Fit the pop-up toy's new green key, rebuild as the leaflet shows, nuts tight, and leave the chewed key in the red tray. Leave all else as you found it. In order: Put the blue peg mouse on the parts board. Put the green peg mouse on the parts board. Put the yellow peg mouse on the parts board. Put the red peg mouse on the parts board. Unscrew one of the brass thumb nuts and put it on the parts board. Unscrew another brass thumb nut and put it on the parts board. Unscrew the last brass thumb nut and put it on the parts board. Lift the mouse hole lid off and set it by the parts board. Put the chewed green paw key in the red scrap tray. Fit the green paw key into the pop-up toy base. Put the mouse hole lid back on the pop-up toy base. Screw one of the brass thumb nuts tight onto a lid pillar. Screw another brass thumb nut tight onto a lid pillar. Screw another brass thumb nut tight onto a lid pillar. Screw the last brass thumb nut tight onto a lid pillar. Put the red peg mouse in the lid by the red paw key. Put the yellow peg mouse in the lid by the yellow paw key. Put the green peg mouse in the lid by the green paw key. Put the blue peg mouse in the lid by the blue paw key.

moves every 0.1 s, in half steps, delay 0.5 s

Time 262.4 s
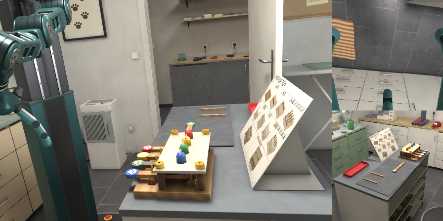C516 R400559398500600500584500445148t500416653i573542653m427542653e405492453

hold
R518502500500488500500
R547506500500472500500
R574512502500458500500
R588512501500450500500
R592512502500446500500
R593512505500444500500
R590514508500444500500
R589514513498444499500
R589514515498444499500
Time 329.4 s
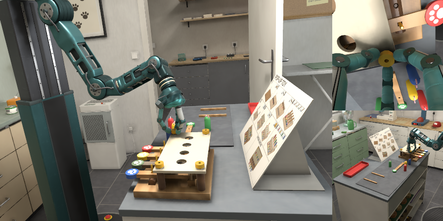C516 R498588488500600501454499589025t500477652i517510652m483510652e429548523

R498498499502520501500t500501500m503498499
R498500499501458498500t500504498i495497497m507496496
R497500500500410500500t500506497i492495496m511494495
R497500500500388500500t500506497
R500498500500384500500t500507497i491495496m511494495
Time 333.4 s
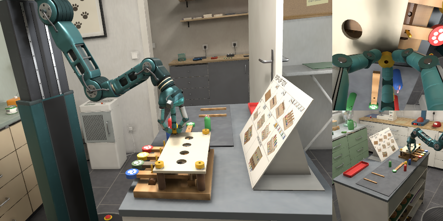C516 R498588487500600500417500555019t500480652i514508652m485509652e425550522

R514430520498504493500
R534440550498510496500t500507497i491495496m511494495
R553472577500516500500t500508497i490494495m512493494
R563510590502518504500t500506498i493496497m509495496
R564536588503516503500i492496496m510494495
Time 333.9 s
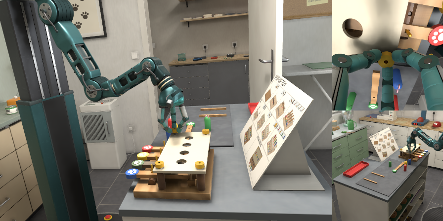C516 R498587488500600500416500555019t500480652i514508652m485509652e426550522

R561554586502516501500i493496497
R556566579500516500500t500507497i492495496
R550576571500514500500t500508496i490494495m512493494
R544584563500512500500t500509496i489494494m513492493
R532588548500508500500
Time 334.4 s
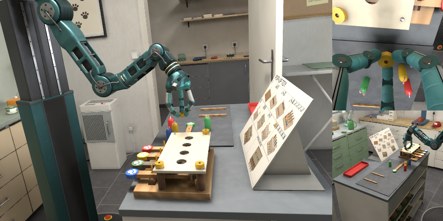C516 R508577502502600499422502563019t500480652i514508652m485509653e434546526

R523586532501506498500
R513568516
R503546505
R498524499
Rt500507497i492495496m512493494
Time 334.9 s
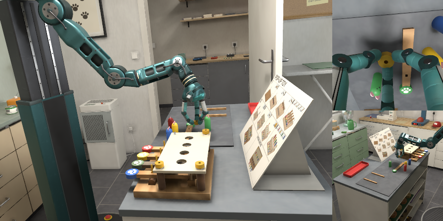C516 R523595522500600500431501573019t500480652i514508652m485509653e444540535

Rt500506498i493496497m510494495
hold
hold
hold
Rt500503499i496498499m505497498
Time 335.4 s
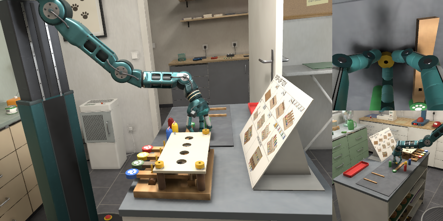C516 R526611526501600500433500574019t500480652i514508652m485509652e450536537

R500502500500502500500t500500499i499500500m501500500
Rt500499500i501500500m499500500
R500498500500500500500t500498500i501501500m499501500
R500484500t500498500i502501499m498501499
R500466500t500497500i503501500m498501500
R490438505500510500500t500495500i507504500m494504500
R477418512500524500500t500497500
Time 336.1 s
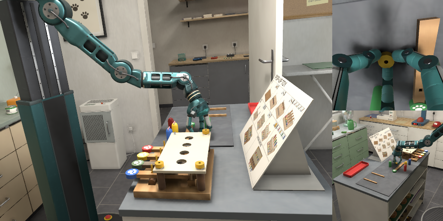C516 R526611526501600500434501575021t500479652i515508652m484509653e450536537

R458408522500546503500
R441410529500562503500
R439416532500568503500
R443428530500564503500
R465456520502540504500
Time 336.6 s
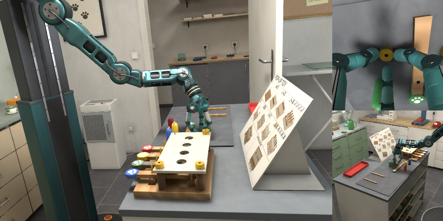C516 R525604527501600500436501577028t500475652i518510652m481511653e447538538

R486484507
hold
hold
R500500500500500500500
hold
